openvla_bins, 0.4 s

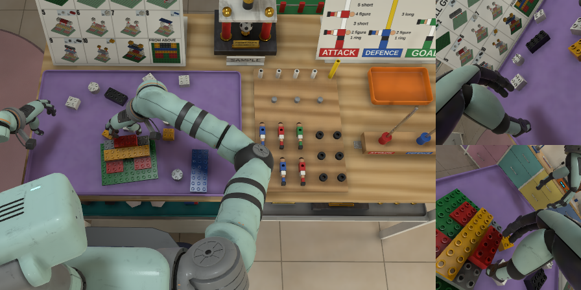R -253 -34 1150, 0 34 94, -100 4 -2, 47, tips 13 9 105, 20 69 105, 5 69 105. L -473 -63 1133, 0 35 94, -31 89 -33, 48, tips 13 -9 105, 20 -69 105, 5 -70 106. Base. Camera 1949, 0 -35 -94

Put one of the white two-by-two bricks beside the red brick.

150 100 138 129 148 182 87 128 133 127 128 124 128 128 125 128 150 83 176 127 127 128 140 128 123 128 128 131 128 128 132 127 128 128 128
